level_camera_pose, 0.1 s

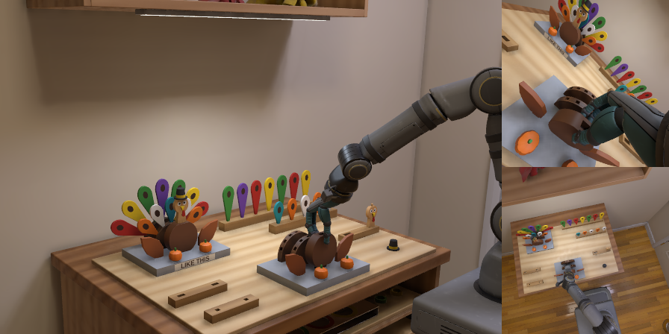R 171 479 1304, 7 99 -8, -58 11 81, 19, tips 9 21 106, 19 52 104, 2 53 103. Base. Camera 1464, 0 23 97, 100 -2 0
R543620576507599492442511581019t500500500i500500500m500500500 B500500500

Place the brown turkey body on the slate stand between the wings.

R543621576507599492442511581004t501523494i499489496m501489495
